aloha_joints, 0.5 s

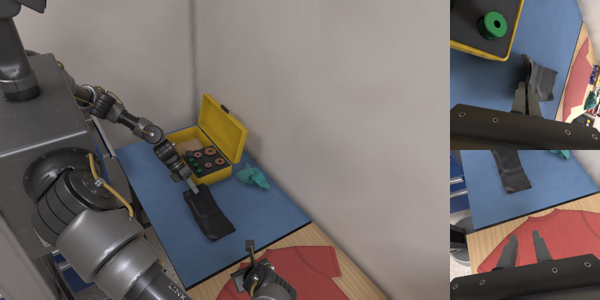R joints 39 61 -76 103 -32 -4 29, 434 -277 155, 23 57 -79, 97 -16 17, 29. L joints 33 39 -73 84 -24 -10 112, 486 164 63, 32 -57 -75, 5 -78 62, 2. Torso joints 931. Base. Camera 88 -672 1072, 41 64 -65, 85 -52 3
[0.572, 0.674, -1.280, 1.460, -0.427, -0.176, 1.952, 0.02, 0.689, 1.058, -1.335, 1.800, -0.565, -0.067, 0.514, 0.26, 0.931, 0.000, 0.000, 0.000]

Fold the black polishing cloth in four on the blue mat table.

[0.686, 0.589, -1.334, 1.586, -0.601, -0.507, 2.097, 0.00, 0.689, 1.058, -1.335, 1.801, -0.565, -0.068, 0.514, 0.26, 0.931, 0.000, 0.000, 0.000]
